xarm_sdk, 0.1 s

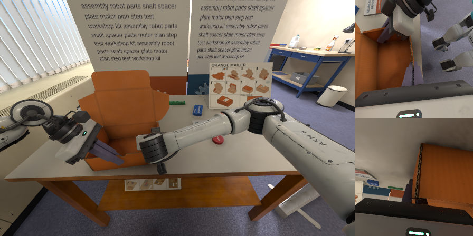R 561 -43 834, 79 -10 -60, 12 99 0, 9. L 454 112 851, -5 -51 -86, -99 13 -2, 3. Base. Head -15 36. Camera 150 -23 1227, 78 -21 -59, -26 -96 0
right.set_servo_cartesian([561.2, -43.2, 834.4, 179.7, 53.0, 172.6])
right.set_gripper_position(58)
left.set_servo_cartesian([453.7, 111.7, 850.5, -178.7, -30.5, -98.1])
left.set_gripper_position(18)
base.move(0.0, 0.0, 0.0)
head.move(-15.3, 36.3)

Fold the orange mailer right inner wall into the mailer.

right.set_servo_cartesian([563.0, -44.1, 808.7, 179.8, 52.6, 173.1])
right.set_gripper_position(161)
left.set_servo_cartesian([453.7, 113.6, 845.4, -179.9, -30.2, -97.9])
left.set_gripper_position(2)
